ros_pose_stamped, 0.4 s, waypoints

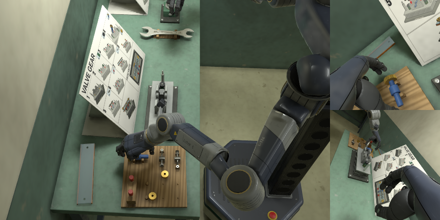R 431 -331 223, 12 27 -96, 37 88 29, 32, tips 15 24 124, 24 70 125, 6 70 125, -10 40 66, -21 39 59. L 546 216 68, 0 0 -100, -100 -5 0, 83, tips 15 2 124, 24 -95 126, 6 -96 125, -10 -40 66, -21 -39 60. Base. Camera 417 814 1217, 3 -56 -83, -100 -5 0
right_pose: {position: {x: 0.4311, y: -0.3308, z: 0.2232}, orientation: {x: 0.194, y: 0.970, z: 0.145, w: 0.031}}
right_gripper: {position: 0.0316}
right_thumb: {thumb_x: 0.0150, thumb_y: 0.0236, thumb_z: 0.1245}
right_index: {index_x: 0.0237, index_y: 0.0703, index_z: 0.1255}
right_middle: {middle_x: 0.0061, middle_y: 0.0703, middle_z: 0.1253}
right_ring: {ring_x: -0.0097, ring_y: 0.0401, ring_z: 0.0665}
right_little: {little_x: -0.0213, little_y: 0.0389, little_z: 0.0591}
left_pose: {position: {x: 0.5465, y: 0.2157, z: 0.0676}, orientation: {x: 0.725, y: -0.688, z: 0.000, w: 0.003}}
left_gripper: {position: 0.0827}
left_thumb: {thumb_x: 0.0151, thumb_y: 0.0020, thumb_z: 0.1245}
left_index: {index_x: 0.0236, index_y: -0.0955, index_z: 0.1256}
left_middle: {middle_x: 0.0065, middle_y: -0.0959, middle_z: 0.1253}
left_ring: {ring_x: -0.0096, ring_y: -0.0403, ring_z: 0.0660}
left_little: {little_x: -0.0213, little_y: -0.0388, little_z: 0.0597}
base: {forward: 0.0000, left: 0.0000, turn_left: 0.000}

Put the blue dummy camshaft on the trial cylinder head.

right_pose: {position: {x: 0.4312, y: -0.3308, z: 0.2233}, orientation: {x: 0.194, y: 0.970, z: 0.145, w: 0.031}}
right_thumb: {thumb_x: 0.0151, thumb_y: 0.0234, thumb_z: 0.1245}
right_index: {index_x: 0.0238, index_y: 0.0703, index_z: 0.1251}
right_middle: {middle_x: 0.0061, middle_y: 0.0699, middle_z: 0.1254}
right_ring: {ring_x: -0.0098, ring_y: 0.0404, ring_z: 0.0662}
right_little: {little_x: -0.0210, little_y: 0.0389, little_z: 0.0595}
left_pose: {position: {x: 0.5457, y: 0.2151, z: 0.0371}, orientation: {x: 0.725, y: -0.689, z: 0.000, w: 0.002}}
left_thumb: {thumb_x: 0.0151, thumb_y: 0.0012, thumb_z: 0.1244}
left_index: {index_x: 0.0236, index_y: -0.0954, index_z: 0.1256}
left_middle: {middle_x: 0.0064, middle_y: -0.0954, middle_z: 0.1252}
left_ring: {ring_x: -0.0096, ring_y: -0.0403, ring_z: 0.0662}
left_little: {little_x: -0.0207, little_y: -0.0390, little_z: 0.0591}
base: {forward: 0.0001, left: 0.0000, turn_left: 0.000}
